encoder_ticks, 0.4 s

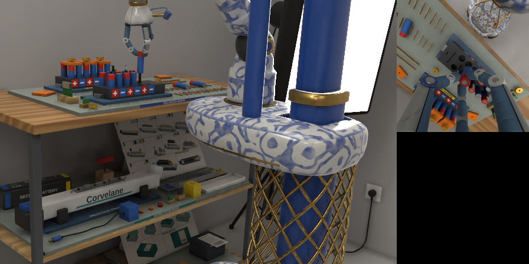R joints -87 41 -90 110 34 70 -116, 428 111 1026, 3 -16 -99, -20 97 -16, 17, tips 0 -14 145, 16 7 146, -16 7 146. Torso joints 519. Base. Camera -839 1209 1186, 65 -72 -24, -73 -68 5
1057,2511,1023,3305,2435,2849,730,17,0,-14,145,16,7,146,-16,7,146,519,0,0,2048

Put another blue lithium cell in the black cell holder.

1047,2561,1045,3338,2454,2798,736,3,0,-14,145,11,6,144,-11,6,144,519,0,0,2048
